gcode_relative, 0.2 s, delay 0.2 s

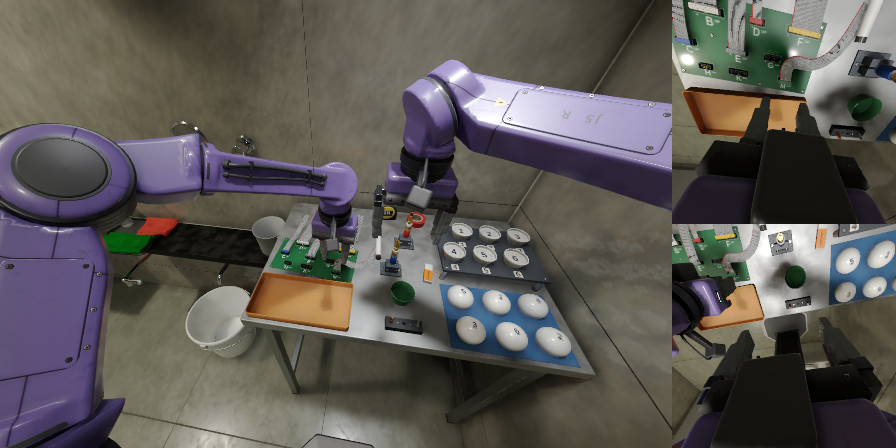R 455 -65 262, 0 0 -100, 0 -100 0, 94. L 515 72 103, 1 0 -100, -8 -100 0, 39. Camera 133 12 558, 73 11 -67, 15 -99 0

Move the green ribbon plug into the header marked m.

T2 G91 G1 X-3.7 Y0.5 Z5.2 A0.1 B0.1 C0.0 S38.6
